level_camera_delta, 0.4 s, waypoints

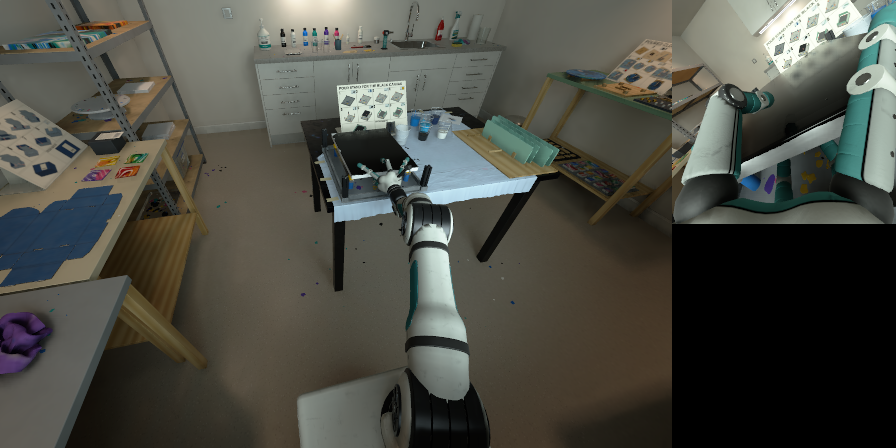R 203 618 996, -22 -9 97, -2 100 9, 48, tips 0 -33 147, 110 -36 132, 19 26 147, -19 26 147, -109 -36 132. Base. Camera 718, 0 70 72, 100 0 0

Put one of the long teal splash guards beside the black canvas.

R505499479500500500501t500500500i503499497m500500500r500500500l499499498 B500500500
